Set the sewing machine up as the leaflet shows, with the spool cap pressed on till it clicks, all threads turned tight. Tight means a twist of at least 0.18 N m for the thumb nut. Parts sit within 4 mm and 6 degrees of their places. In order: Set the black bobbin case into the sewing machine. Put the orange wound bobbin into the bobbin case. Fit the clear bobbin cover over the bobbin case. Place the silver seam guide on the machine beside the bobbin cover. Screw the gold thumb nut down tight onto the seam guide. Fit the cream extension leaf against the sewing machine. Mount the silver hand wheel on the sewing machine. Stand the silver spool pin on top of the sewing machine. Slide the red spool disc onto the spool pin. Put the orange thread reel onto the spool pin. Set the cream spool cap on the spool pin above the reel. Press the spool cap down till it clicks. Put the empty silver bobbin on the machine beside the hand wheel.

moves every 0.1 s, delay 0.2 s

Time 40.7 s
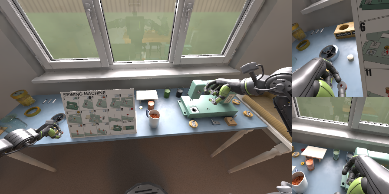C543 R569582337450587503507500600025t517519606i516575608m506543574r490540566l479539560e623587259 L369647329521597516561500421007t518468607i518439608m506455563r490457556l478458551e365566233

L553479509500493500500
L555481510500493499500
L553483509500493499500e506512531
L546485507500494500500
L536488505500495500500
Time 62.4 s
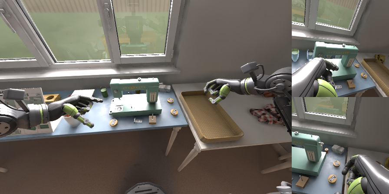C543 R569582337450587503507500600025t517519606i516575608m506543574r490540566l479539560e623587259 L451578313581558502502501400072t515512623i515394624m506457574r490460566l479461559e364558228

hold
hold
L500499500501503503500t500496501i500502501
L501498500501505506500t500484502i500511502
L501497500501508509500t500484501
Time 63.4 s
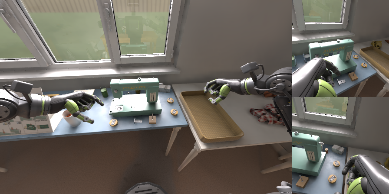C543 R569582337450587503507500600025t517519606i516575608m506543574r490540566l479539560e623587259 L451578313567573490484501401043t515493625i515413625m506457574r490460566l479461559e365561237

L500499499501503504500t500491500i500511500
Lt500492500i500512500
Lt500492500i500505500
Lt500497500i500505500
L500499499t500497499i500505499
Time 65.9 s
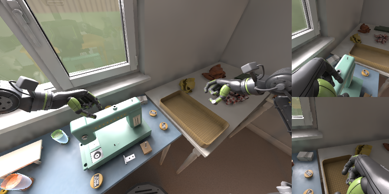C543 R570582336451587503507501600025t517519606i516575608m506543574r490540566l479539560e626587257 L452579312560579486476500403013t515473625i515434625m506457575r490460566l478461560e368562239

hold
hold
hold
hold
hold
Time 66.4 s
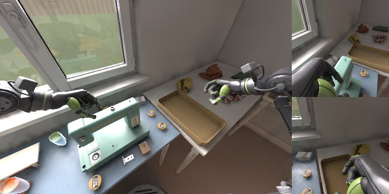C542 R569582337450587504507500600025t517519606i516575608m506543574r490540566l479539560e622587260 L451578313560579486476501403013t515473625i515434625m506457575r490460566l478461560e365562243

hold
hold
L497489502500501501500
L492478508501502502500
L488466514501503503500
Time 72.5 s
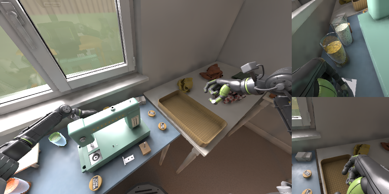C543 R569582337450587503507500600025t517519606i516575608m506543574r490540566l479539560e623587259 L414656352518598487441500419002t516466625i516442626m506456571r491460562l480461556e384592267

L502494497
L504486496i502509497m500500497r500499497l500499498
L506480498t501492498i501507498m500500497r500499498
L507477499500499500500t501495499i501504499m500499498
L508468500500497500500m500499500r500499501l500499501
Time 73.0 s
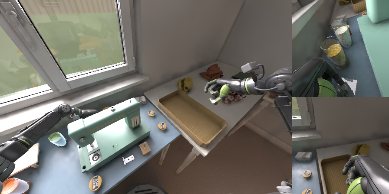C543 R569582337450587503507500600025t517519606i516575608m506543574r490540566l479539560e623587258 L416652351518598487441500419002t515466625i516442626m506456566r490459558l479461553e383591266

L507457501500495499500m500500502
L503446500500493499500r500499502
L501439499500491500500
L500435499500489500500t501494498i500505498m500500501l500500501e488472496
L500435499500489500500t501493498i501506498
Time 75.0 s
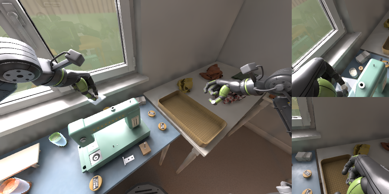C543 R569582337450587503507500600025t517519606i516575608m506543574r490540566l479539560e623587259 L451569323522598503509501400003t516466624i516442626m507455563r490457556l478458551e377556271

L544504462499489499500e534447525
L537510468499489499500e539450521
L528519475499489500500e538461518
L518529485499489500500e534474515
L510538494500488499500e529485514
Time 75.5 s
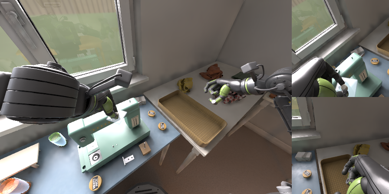C543 R569582337450587503507500600025t517519606i516575608m506543574r490540566l479539560e623587259 L474572304521598507529501404003t516466624i516442626m507455563r490457556l478458551e393534286

L501546504500488499500e521507517
L494553510499489499500e512527518
L490558512500489499500e507536517
L488558513501489500500e507539514
L489555512500490500500t502490497e506538510
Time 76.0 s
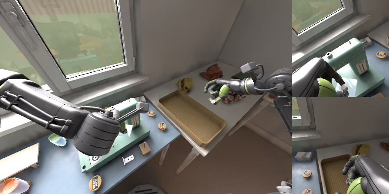C543 R569582337450587503507500600025t517519606i516575608m506543574r490540566l479539560e623587259 L476597305519598510549499413003t516466624i516442626m507455563r490457556l478458551e407532295

L491550511500491500500
L493538509501493500500e501534504
L494526505500495500500
L496513502500497500500t502492498i501509497
Lt501495499i500506498m500500501
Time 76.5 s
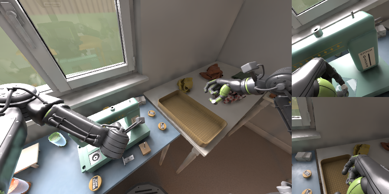C543 R569582337450587503507500600025t517519606i516575608m506543574r490540566l479539560e623586259 L472624311517598513563500422003t516466624i516442626m507455563r490457556l478458551e409552300

Lt500496499i500505498m500501502r500500502l501501502
Lm500501503r500501502
Lm500501503r500501503l501501503 B500500501
Lm500500503 B497498508
B492494521
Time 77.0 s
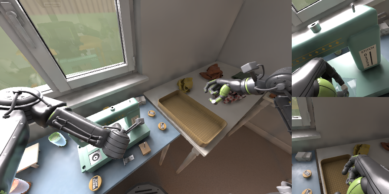C543 R569582337450587503507500600025t517519606i516575608m506543574r490540566l479539560e623586259 L471626311517598514564500423003t516467625i516442625m507456565r490458558l478459553e409555300

B486489536
B481485549
B478481559
B475479567
B474478570
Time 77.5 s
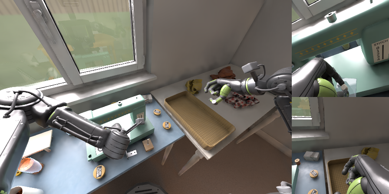C543 R569581336450587503507500600025t517519606i516575608m506543574r490540566l479539560e623587256 L471626311517598514564500423003t516467625i516442625m507456567r490458560l479459554e411555303

B474478571
B476479568
B478481561
B481484552
B485488540
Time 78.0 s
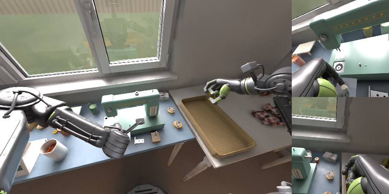C543 R569582337450587503507500600025t517519606i516575608m506543574r490540566l479539560e622587257 L471626312517598514564500423003t516467625i516442625m507456567r490458560l479459554e410555304

B490493526
B496497511
hold
hold
hold
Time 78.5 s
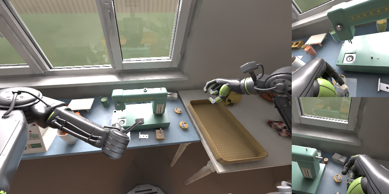C543 R569581337450587504507500600025t517519606i516575608m506543574r490540566l479539560e622586260 L471626312517598514564500423003t516467625i516442625m507456567r490458560l479459554e408555300

hold
hold
hold
hold
hold
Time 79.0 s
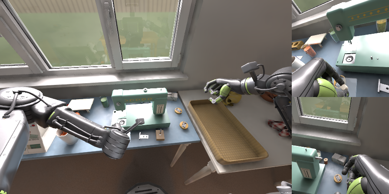C543 R569582337450587503507500600025t517519606i516575608m506543574r490540566l479539560e623587259 L471626311517598514564500423003t516467625i516442625m507456567r490458560l479459554e409555300

hold
L495502506
L490505514
L484507521
L480510527
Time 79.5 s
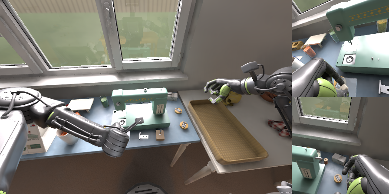C543 R569582337450587503507500600025t517519606i516575608m506543574r490540566l479539560e623586259 L470627314517598514564500423003t516467625i516442625m507456567r490458560l479459554e408555300

L476512533t499495499e482497489
L475513536500501500500t499494498e485497490
L476512534t499493498i501506498e487501491
L479510529t500492498i501507498m500500499r500500499l500500499e490503493
L484507522t501492498i502509498m500500498r500500498e494502496
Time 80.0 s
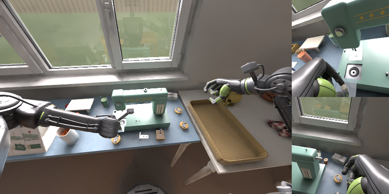C543 R569582337450587503507500600025t517519606i516575608m506543574r490540566l479539560e623587259 L459633331517598513563499423003t515466625i516442625m507456567r490458560l479459554e399555294

L489505515t501491497i501510497m500500497l500499498e497501498
L494502507501500500500t501492498i501509497m500500497r500499498
L498500501t501495499i501505498m500500499
Lm500500501r500500501l501500501
Li501504499m500500502l501501501
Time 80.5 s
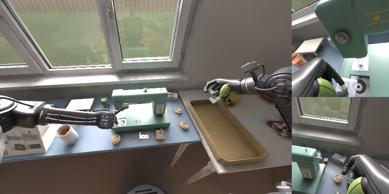C543 R569582337450587503507500600025t517519606i516575608m506543574r490540566l479539560e623587258 L453637340517598513563500422003t515466625i516442625m507456564r490458558l478459552e396556292

L500499500m500500502r500501502l501501502
L506500504502498502500m500500502
L512501508504496505500
L514502509504495507500
L513502509504496506500
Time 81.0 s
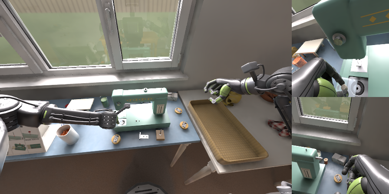C543 R569581337450587503507500600025t517519606i516575608m506543574r490540566l479539560e623587259 L455637342514598516565503424003t515466625i516441626m507456567r490459560l479460554e398556293

L508504505503497504500
L502505502
L499505500
L499504499
L501502498
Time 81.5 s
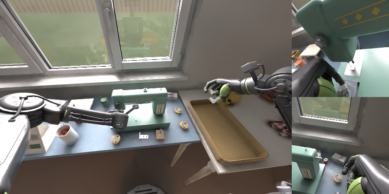C543 R569582336450587503507500600025t517519606i516575608m506543574r490540566l479539560e623586258 L459640346505598521568512428003t515466625i516441626m507456567r490459560l479460554e408560299

L502500498
L502499497
L501499497
L500500498498500498500e500498500
L498501500496500496500e495495498
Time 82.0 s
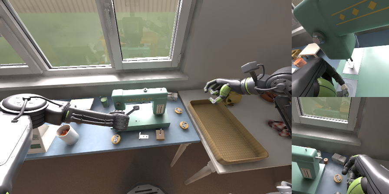C543 R569582337450587503507500600025t517519606i516575608m506543574r490540566l479539560e623586258 L460641345506598521568512428003t515466625i516441626m507456567r490459560l479460554e409561299

L497502501496500494500
L497502501496500494500
L497501500497500496500
L498500500498500498500
L499500500
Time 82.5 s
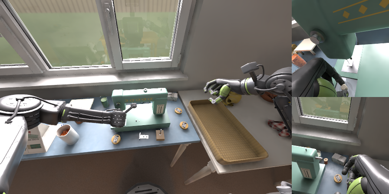C543 R569582337450587503507500600025t517519606i516575608m506543574r490540566l479539560e623587258 L459642345513598514569501427003t515466625i516441626m507456567r490459560l479460554e406561298

hold
hold
hold
Lt501498499i500503499
Lt499500500i500501500
Lt500502500i500498500
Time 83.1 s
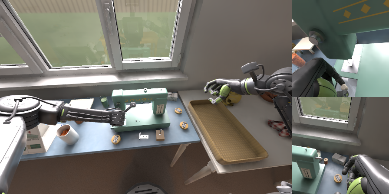C543 R569582337450587503507500600025t517519606i516575608m506543574r490540566l479539560e623587258 L459643345514598513569500427003t515466625i516441626m507456567r490459560l479460554e405561298

Lt500504500i500495500
Lt500504500
Li499496500m500500501r500500501l500500501
Lt500501500m500501503r500500502l500500502
Lm500502504r500500503l500500503
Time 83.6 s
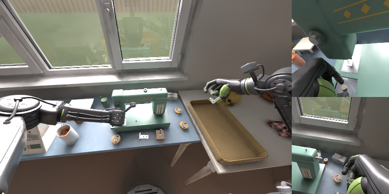C543 R569582337450587503507500600025t517519606i516575608m506543574r490540566l479539560e623587258 L459643345514598513569500427010t515471625i516437626m507456567r490459560l479460554e405561298

Lm499501504r500500503
Li500501500
Lm500500502r500500502l500500502
Lm500499502
L499497499
L499493498r500501501l500501501
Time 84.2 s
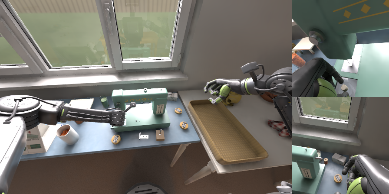C543 R569582337450587503507500600025t517519606i516575608m506543574r490540566l479539560e623587258 L459643345514598513569500427010t515471625i515436626m506457573r490459564l478460558e405561298

L497490497t500499500
L494490494r500501501
L491492491l501500500
L489493489l501500500
L490495491
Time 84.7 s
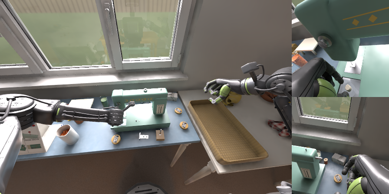C543 R569582337450587503507500600025t517519606i516575608m506543574r490540566l479539560e623587258 L458639344514598513569500427009t515470625i515436626m506456574r490460565l478461559e403559297

L495497495
L498499498
hold
hold
hold
hold
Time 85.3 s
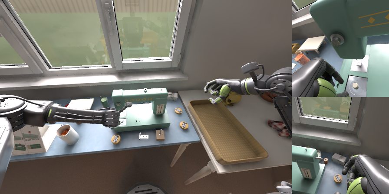C543 R569582337450587503507500600025t517519606i516575608m506543574r490540566l479539560e623587258 L455638341514598513569500427009t515470625i515436626m506456574r490460566l479461559e399558294

L499500499
hold
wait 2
Le499505499
L499499498e493518494
Le490529490
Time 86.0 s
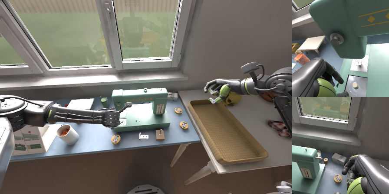C543 R569582337450587503507500600025t517519606i516575608m506543574r490540566l479539560e623587258 L455638341514598513569500427009t515470625i515436626m506456574r490460566l479461559e399558294

Le490533488
Le494535488
Le496532488
Le498531488
Le500532487
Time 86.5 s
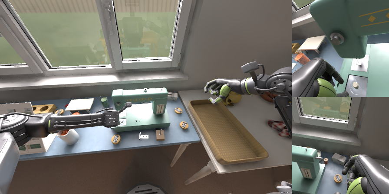C543 R569582337450587503507500600025t517519606i516575608m506543574r490540566l479539560e623587259 L455637341514598513569499427009t515470625i515436626m506456574r490460566l479461559e395572289

L498500499e502532486
Le504531486
Le506530487
Le508529487
Le508522490
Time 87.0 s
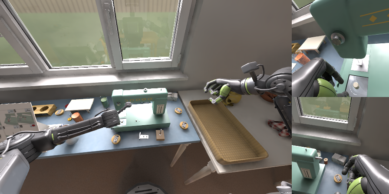C543 R569582337450587503507500600025t517519606i516575608m506543574r490540566l479539560e623587259 L454638341515598513569499427009t515470625i515436626m506456574r490460566l479461559e396589282

hold
L499500499
hold
hold
L499499498502495498500t500501500
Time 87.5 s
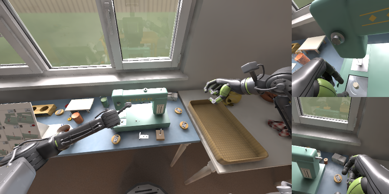C543 R569582337450587503507500600025t517519606i516575608m506543574r490540566l479539560e623587259 L454638341515598513569500427009t515470625i515436626m506456574r490460566l479461559e398598278

L499499498505490496500
L499499498508486494500
L499499497509483494500
L500500497508485495500
L500500498506489496500
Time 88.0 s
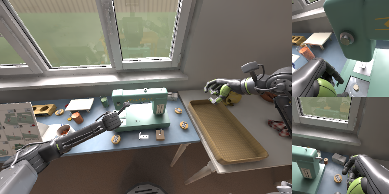C543 R569582337450587503507500600025t517519606i516575608m506543574r490540566l479539560e623587259 L454637341518595524580500440010t515471625i515436626m506456574r490460566l479461559e399601276

L499499499504494497500
hold
L499499499500500500500
hold
hold
B495497500
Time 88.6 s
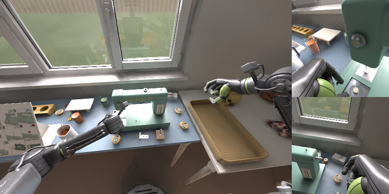C543 R569582337450587503507500600025t517519606i516575608m506543574r490540566l479539560e623587259 L455638341519592534587500451010t515471625i515436626m506456574r490460566l479461559e402605275

B485491500
B474484500
B465478500
B457474500
B452471500
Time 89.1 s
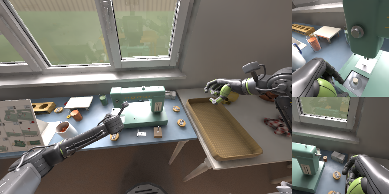C543 R569581335451587503507500600025t517519606i516575608m506543574r490540566l479539560e623587258 L455638340519592534587499451010t515471625i515436626m506456574r490460566l479461559e402605275

B448468500
B446466500
B447467500
B449469499
B453472499
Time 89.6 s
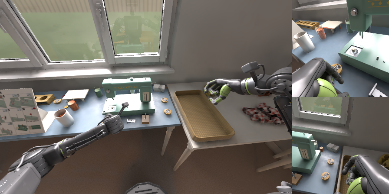C543 R569582337450587503507500600025t517519606i516575608m506543574r490540566l479539560e621587261 L455637341519592534587500451010t515471625i515436626m506456574r490460566l479461559e400605278

B459476500
B467480500
B477486500
B488492500
hold
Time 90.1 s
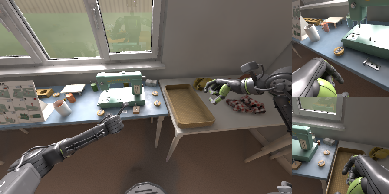C542 R568581337450587504507500600025t517519606i516575608m506543574r490540566l479539560e621586262 L454637342519592534587500451010t515471625i515436626m506456574r490460566l479461559e400605277

hold
hold
hold
hold
hold
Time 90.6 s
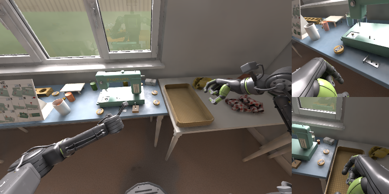C543 R569582337451587503507500600025t517519606i516575608m506543574r490540566l479539560e623586258 L455638341519592534587500451010t515471625i515436626m506456574r490460566l479461559e402605274

hold
hold
hold
hold
L497502509503496499500
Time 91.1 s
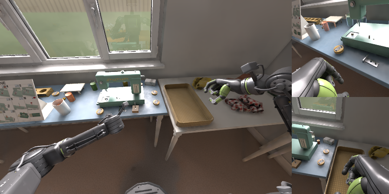C543 R569582337450587503507500600025t517519606i516575608m506543574r490540566l479539560e623586259 L455638341519592534587500451010t515471625i515436626m506456574r490460566l479461559e402605275

L494505521506491498500
L491509533509485498500
L489511543512481497500e523505512
L487512546513480497500e527503515
L487511545513481497500e530502516
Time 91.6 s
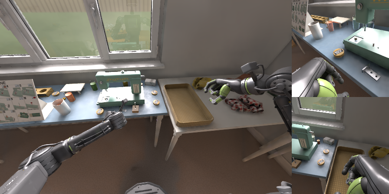C543 R569582337450587503507500600025t517519606i516575608m506543574r490540566l479539560e623587259 L452641353515588546594502467010t515471625i515436626m506456574r490460566l479461559e406607277

L490508535511484497500e527501513
L494505524508489498500e521500510
L496502512505494499500e512499506
hold
hold
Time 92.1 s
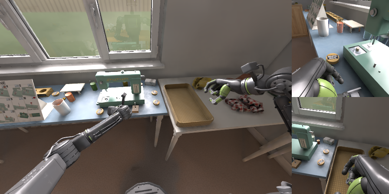C543 R569582336450587503507500600025t517519606i516575608m506543574r490540566l479539560e623586258 L447645373503577564600500495010t515471625i515436626m506456574r490460566l479461559e420607284

hold
L500507505
L500515511
L500516513
L499515512
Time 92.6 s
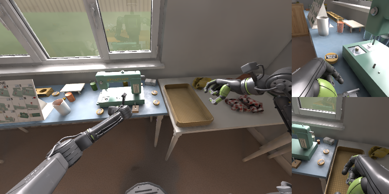C543 R569582337450587503507500600025t517519606i516575608m506543574r490540566l479539560e623587259 L447648376503576564600500496010t515471625i515436626m506456574r490460566l479461559e422607285

L500514511
L500513509
L499507505
hold
hold
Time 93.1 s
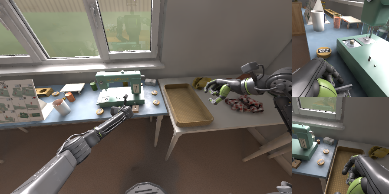C543 R569582336450587503507500600025t517519606i516575608m506543574r490540566l479539560e623587258 L447656382503576565600500495009t516470625i515436626m506456574r490460566l479461559e429607287

Lt498501500
Lt498495500i501507500
hold
L498501499t498495500i500507500
Lt498494500i500507500
Lt498494499i501507499
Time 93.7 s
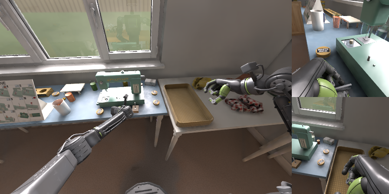C543 R569582337450587503507500600025t517519606i516575608m506543574r490540566l479539560e623587259 L447656383503576565600500495004t517468625i516442626m506456574r490460566l479461559e430607287

Lt498494499i501503499
Lt497494499
Lt497498499i500504499
Lt498495498i501509498m500500499r500500499l500500499
Lt498491496i502514495m500500497r500500497l500500497
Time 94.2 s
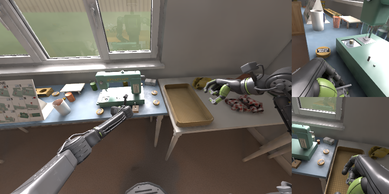C543 R569582337450587503507500600025t517519606i516575608m506543574r490540566l479539560e623587259 L447656383503576565600500495000t518462625i517445626m506456574r490460566l479461559e430607287

Lt499490496i503514495l501500497
Li502512495m500500497r500500497
Li502511496m500500497r500500497l501499498
Lm500500497l500500498
Lm500500497r500500497l500500498
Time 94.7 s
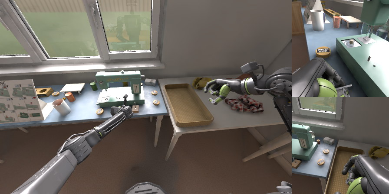C543 R569582337450587503507500600025t517519606i516575608m506543574r490540566l479539560e623587259 L447656383503576565600500495000t518463624i517447626m506456570r490460562l479461556e430607287

Lt499487496i502514495m500500497r500500497l500500498
Lt500481493i503520491m500500497l500499498
L499499499m500500497r500499498l500499498
L499493499t500480492i503521490m500500497l500499498
L498484499i504520491m500499498r500499499
